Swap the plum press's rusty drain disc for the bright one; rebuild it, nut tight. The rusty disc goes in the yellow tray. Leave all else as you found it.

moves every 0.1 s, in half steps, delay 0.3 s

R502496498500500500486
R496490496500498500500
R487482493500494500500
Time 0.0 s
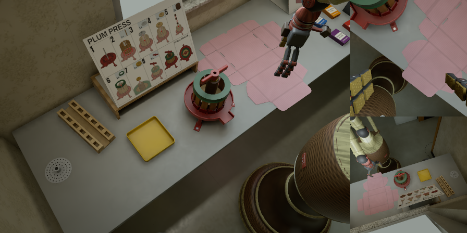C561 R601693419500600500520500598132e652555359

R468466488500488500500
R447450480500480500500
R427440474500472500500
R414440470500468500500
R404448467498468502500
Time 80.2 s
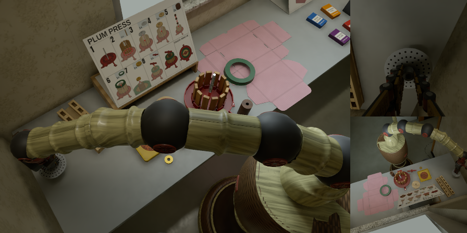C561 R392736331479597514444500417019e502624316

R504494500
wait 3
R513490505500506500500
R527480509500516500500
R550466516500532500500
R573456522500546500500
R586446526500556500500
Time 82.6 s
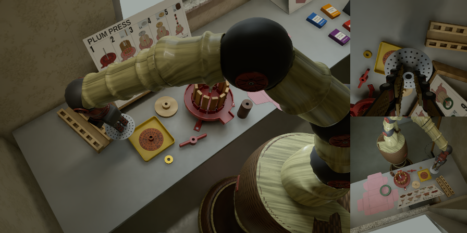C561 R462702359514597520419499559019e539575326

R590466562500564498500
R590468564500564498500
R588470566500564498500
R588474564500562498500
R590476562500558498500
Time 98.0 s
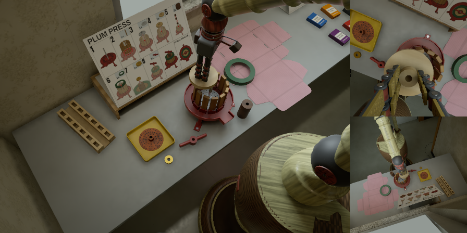C561 R532688403499600500545501589032e586556338

R517504506
R506508499
R502510498
R502512498
R502510498
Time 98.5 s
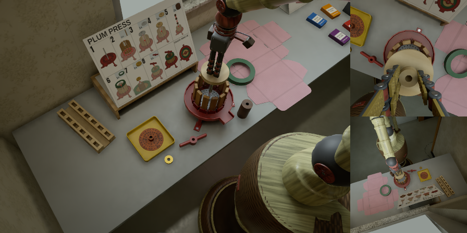C561 R541690407500600500545500589032e587557339

hold
hold
hold
hold
R502510498
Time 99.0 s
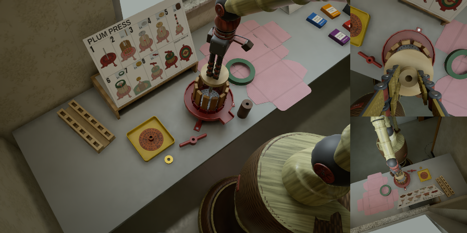C561 R540693407500600500545500589032e587557340

R502526498
R502548498
R502562498
R504572496
R504574496
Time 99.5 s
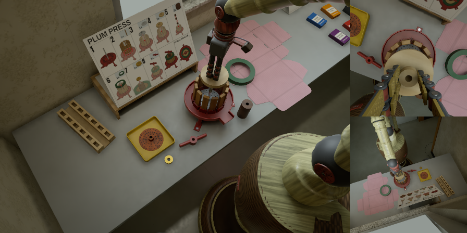C561 R540697407501600500545500589032e585559343

R502574498
R502572498
R502562498
R504552496
R502534498
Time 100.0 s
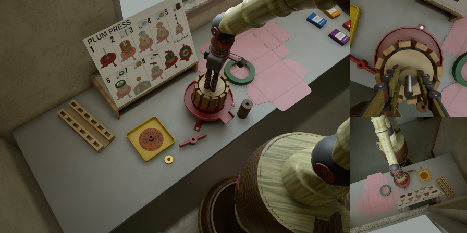C561 R540717407501600500545500589032e577567354

R502524496
R502510498
hold
hold
hold
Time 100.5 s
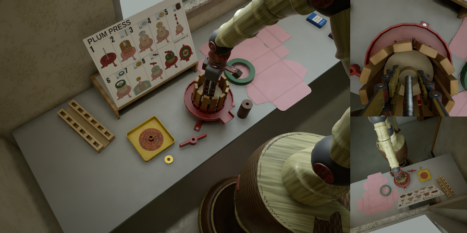C561 R541728407500600500545500589032e574572358

R502496498500500500514
hold
hold
hold
hold
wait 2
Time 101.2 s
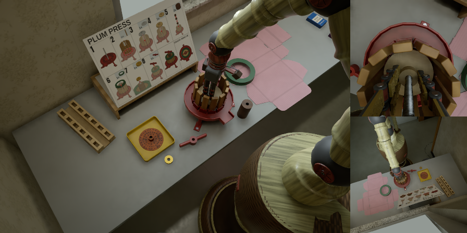C561 R541728407500600500545500589035e574572359

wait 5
R502488498
R502476498
R500452498
R500426498
R500404498
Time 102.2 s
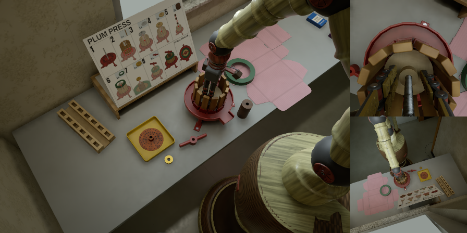C561 R541727407500600500545500589047e575571358

R502392498
R502386498
R500384500
R508398499
R524422495
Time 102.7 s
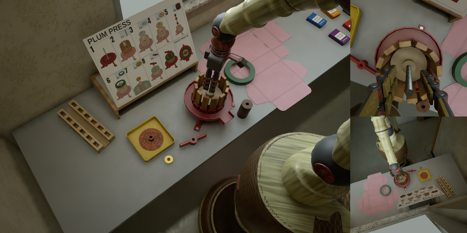C561 R541706407500600501545499589047e583561345

R549454488498500500515
R579484485
R600504478
R608514478
R602532478
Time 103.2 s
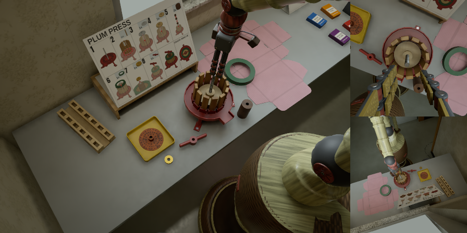C561 R547687406500600500545500590047e593554334

R588556480
R569580484
R549596488
R535602492
R525598493
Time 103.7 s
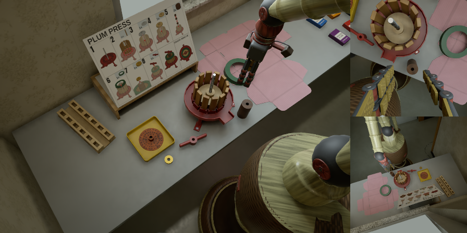C561 R570694401499600500545500589061e599554331

R519580494
R513554494
R508528497
hold
R500500498
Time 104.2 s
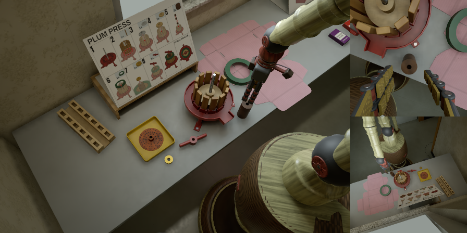C561 R579719400500600499545501589062e596562346

hold
hold
R502508498
R502520498
R504540496
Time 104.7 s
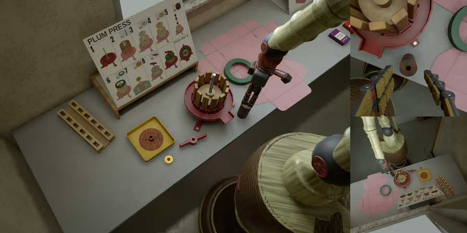C561 R580723400500600500545500589062e595564349

R502556498
R502568496
R502568498
R504566496
R502564496502500500472
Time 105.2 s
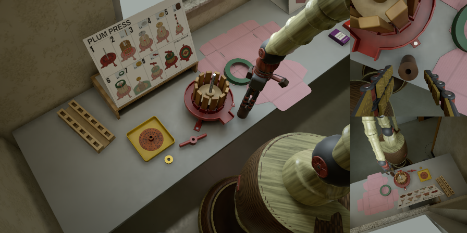C561 R580733400500600500545500589062e593570359

R502558496
R502548496
R502534498
R502522498
R502510498
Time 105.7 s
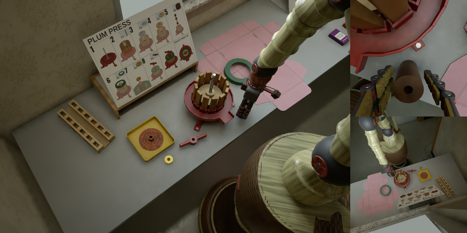C561 R580749399501600500545500589061e589580369

hold
hold
hold
hold
R502498498
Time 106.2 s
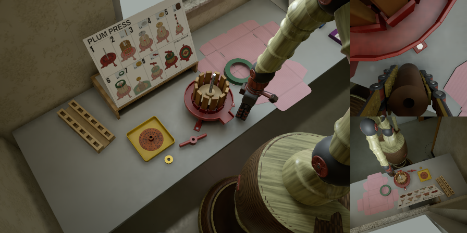C561 R580754399500600500545500589042e588585373

R502492498
R502480498
R502460498
R502444498
R502434498
R500434498
R500450500
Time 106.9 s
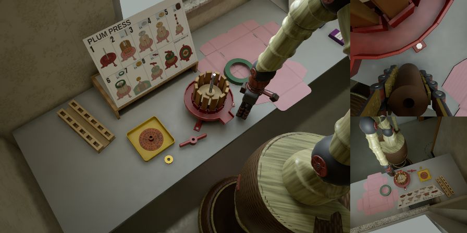C561 R580749400500600501545499589041e590579368

R500468500
R502484500
hold
hold
hold
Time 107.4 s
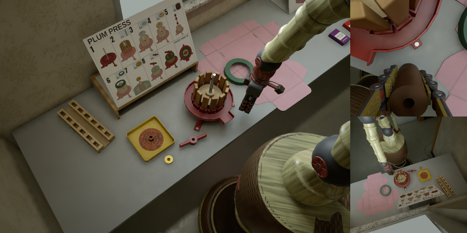C561 R580737400500600500545499589041e592572360

R500482498
R498466498
R496436498
R494412499
R490394501
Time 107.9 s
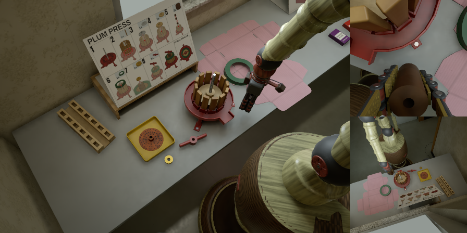C561 R580734400500600500545499589041e592570358

R488388501
R480386504
R471388507
R455394511
R441406513
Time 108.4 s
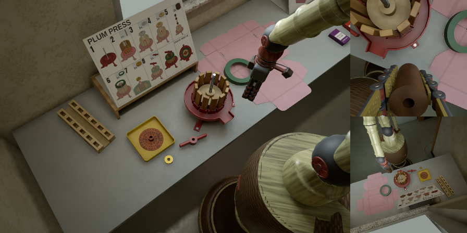C561 R577712400500600501545499589041e597560342

R420434519
R402462523
R390486527
R390496527
R400500524
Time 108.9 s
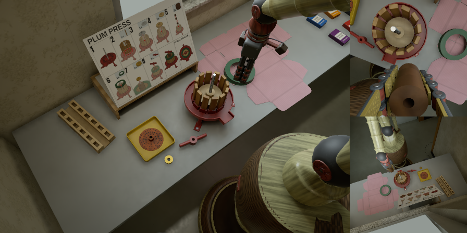C561 R559689404501600501545499589041e596554332

R414502520
R443506513
R470510505
R490508501
hold
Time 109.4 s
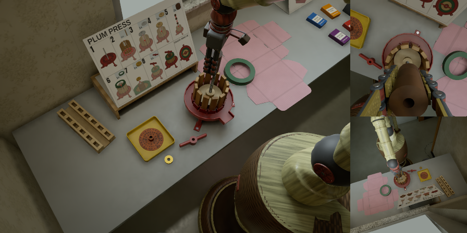C561 R536690410501600500545499589041e586558341

hold
hold
R509496493
R519496486
R530494480
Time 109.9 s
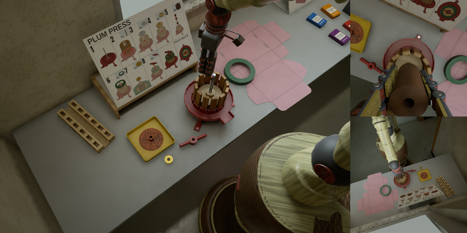C561 R534691411500600500545500589041e583559343

R536494478
R528498485
R513504492
R502510496
R500512498
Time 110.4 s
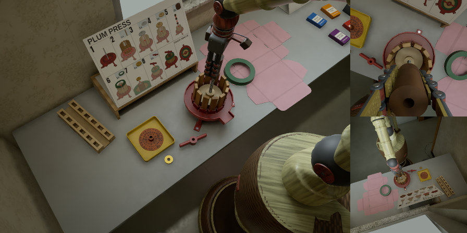C561 R540691407500600500545500589041e586557340

R502512498
R504508496
R504502496500502502500
R502498498
hold
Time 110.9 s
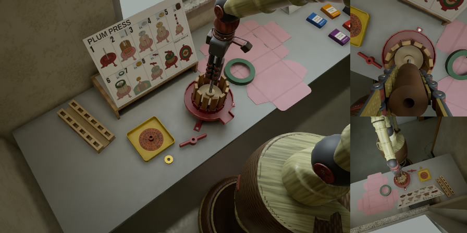C561 R540695407500600500545500589041e586558341

hold
R502508498
R502524498
R502546496
R502560496
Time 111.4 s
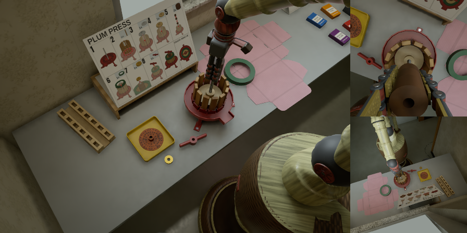C561 R540696407500600500546500589041e586558342

R502570496
R502570498
R504562496
R504550496
R502534496
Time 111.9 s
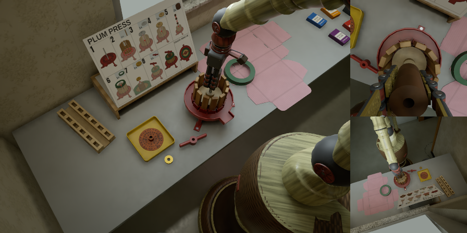C561 R540710407500600500546500589041e581563348

R502522496
R502510498
hold
hold
hold
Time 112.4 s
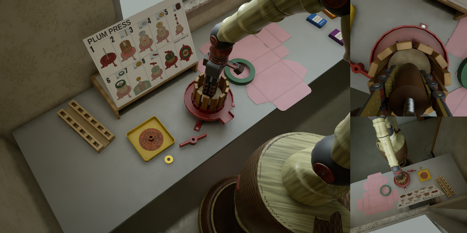C561 R540722407500600500545500589041e577569355

R502496498500500500513
hold
hold
hold
hold
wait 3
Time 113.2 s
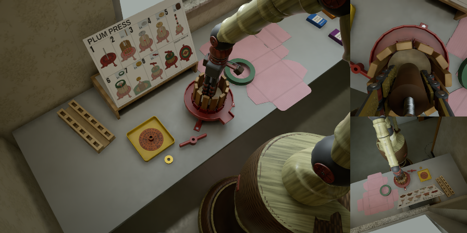C561 R540722407500600500545500589054e577569355

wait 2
R502488498
R502476498
R502452498
R502426496
R500402498
R502388498
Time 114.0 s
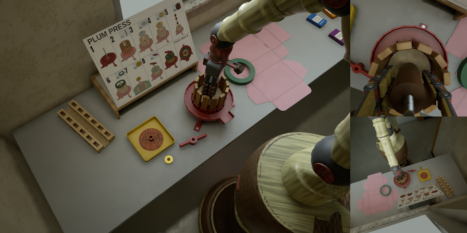C561 R540719407500600500545500589054e578567353

R504390500
R507402505
R520428520500500498484
R541462540
R561490557498500500500
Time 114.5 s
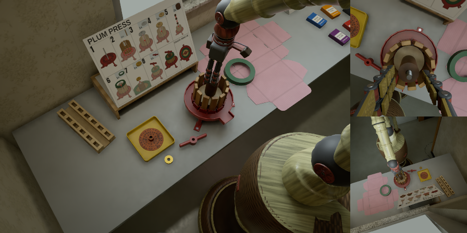C561 R541696407499600501545500589054e586558341

R573506572
R577520578
R575536574
R568554565
R559572556
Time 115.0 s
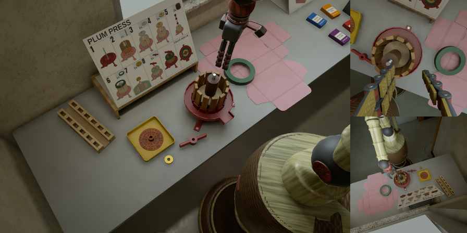C561 R552688418499600499545501589053e591557343

R549588545
R543596537
R534602530
R527606521
R520606514
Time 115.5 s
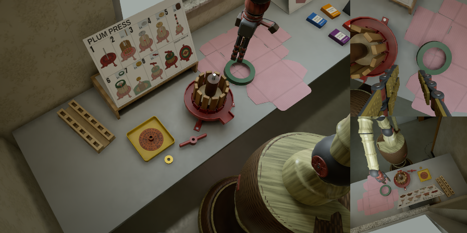C561 R569706436499600499545501589038e592568365

R515600508
R511582505
R508556501
R504528500
R502508498
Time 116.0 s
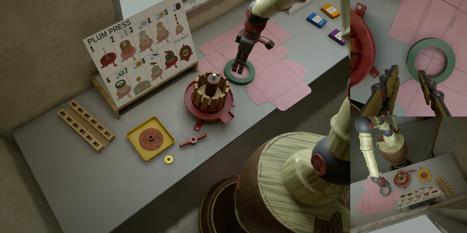C561 R574731442500600499545501589038e591580378

hold
hold
hold
R500506498
R502516498
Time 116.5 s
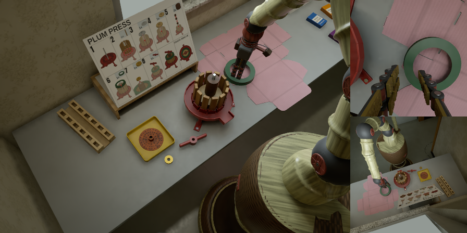C561 R575739442500600500545500589038e590585383

R502532498
R502542498500498500476
R502544496
R500534498502500500500
R502524498
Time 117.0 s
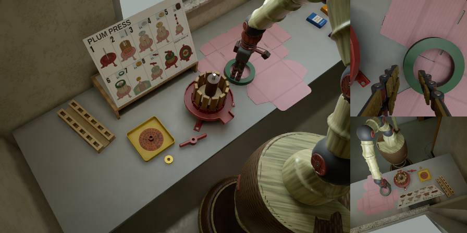C561 R575746442500600499545501589038e589589386

R502516496
R502508498
hold
hold
hold
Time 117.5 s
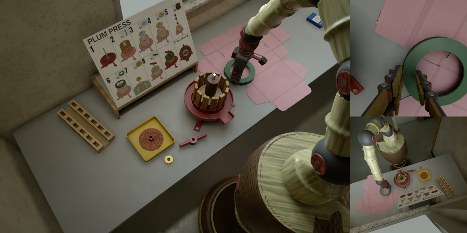C561 R575752442500600500545500589024e588593389

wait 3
R502502498
R502494498
R502484498
R502462498
R502442498
